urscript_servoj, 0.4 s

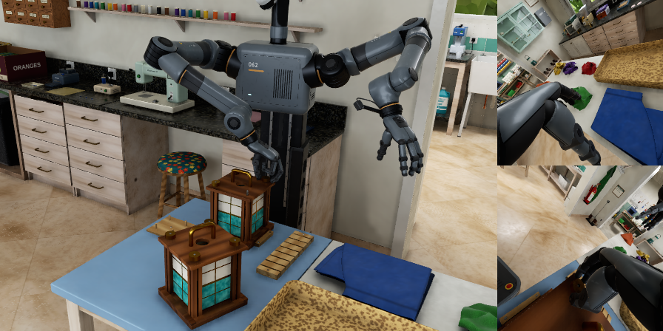R joints 93 45 -104 123 88 -25 -9, 384 78 202, 1 -2 -100, -19 98 -2, 30, tips 17 23 123, 26 70 125, 6 69 124, -13 42 61. L joints 39 125 -52 116 -100 53 -111, 452 475 339, -1 0 -100, -71 -70 1, 96, tips 17 13 122, 29 -106 123, 6 -107 125, -18 -107 121. Torso joints 774. Base. Camera 1789 485 824, -88 -29 -37, -33 94 3
servoj([1.6155, 0.7842, -1.8205, 2.1478, 1.5437, -0.4361, -0.1598]) # right
rq_move(177) # right
set_thumb([0.017, 0.023, 0.123]) # right
set_index([0.026, 0.070, 0.125]) # right
set_middle([0.006, 0.069, 0.124]) # right
set_ring([-0.013, 0.042, 0.061]) # right
servoj([0.6875, 2.1751, -0.9018, 2.0184, -1.7531, 0.9257, -1.9456]) # left
rq_move(0) # left
set_thumb([0.017, 0.013, 0.122]) # left
set_index([0.029, -0.106, 0.123]) # left
set_middle([0.006, -0.107, 0.125]) # left
set_ring([-0.018, -0.107, 0.121]) # left
set_torso([0.774])
set_base([0.000, 0.000, 0.0000])

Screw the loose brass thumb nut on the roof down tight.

servoj([1.4629, 0.6449, -1.5420, 1.8754, 2.0569, -0.9323, -1.1006]) # right
set_thumb([0.017, 0.024, 0.123]) # right
set_index([0.025, 0.070, 0.125]) # right
set_middle([0.006, 0.070, 0.124]) # right
set_ring([-0.013, 0.041, 0.065]) # right
servoj([0.6874, 2.1769, -0.9047, 2.0152, -1.7488, 0.9209, -1.9507]) # left
set_base([0.000, 0.000, -0.0002])
